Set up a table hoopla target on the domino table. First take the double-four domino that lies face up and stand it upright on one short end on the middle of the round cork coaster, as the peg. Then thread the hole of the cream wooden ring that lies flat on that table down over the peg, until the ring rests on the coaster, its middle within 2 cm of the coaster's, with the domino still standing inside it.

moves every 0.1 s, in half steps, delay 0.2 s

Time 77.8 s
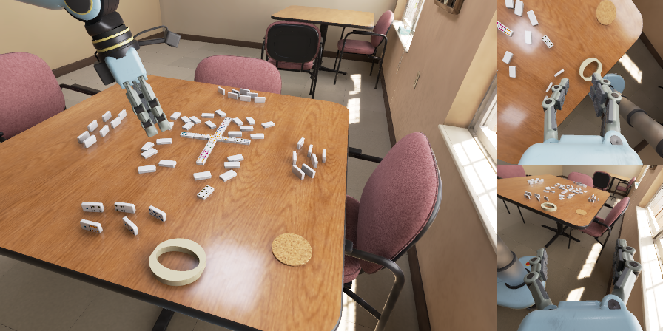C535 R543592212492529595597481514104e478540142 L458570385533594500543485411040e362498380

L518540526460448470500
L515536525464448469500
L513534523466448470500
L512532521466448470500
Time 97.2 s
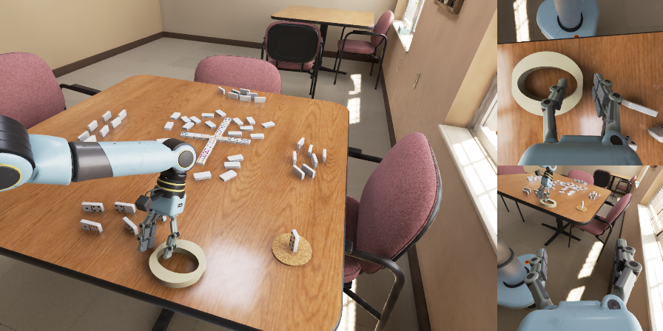C535 R543600212492529595597481514104e478548142 L453643367481587454408500538043e408564344

hold
hold
hold
hold
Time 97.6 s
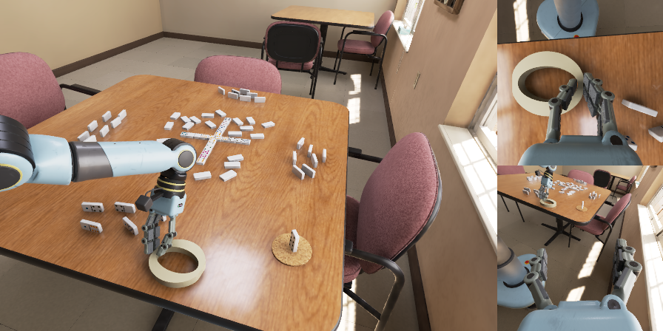C535 R543600212492529595597481514104e478548142 L453643367481587454408500538011e408564344

L500488500
L502470499
L510450499500494500500
L520438498500482500500
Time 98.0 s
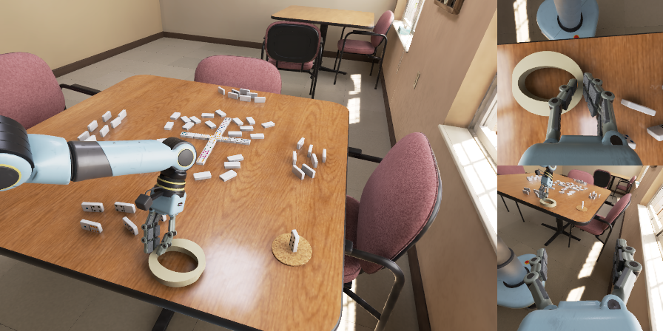C535 R543600212492529595597481514104e478548142 L453641367481587454408500538011e407564344

L534432494498468501500
L548432492498454499500
L564436492498446499500
L579442492499444498500
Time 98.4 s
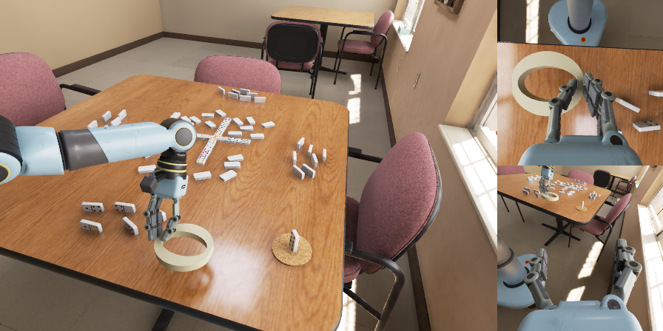C535 R543600212492529595597481514104e478548142 L458628367488587452403500523011e403563345

L591450490500442500500
L601458490499438498500
L605468490499438498500
L607478490499438498500
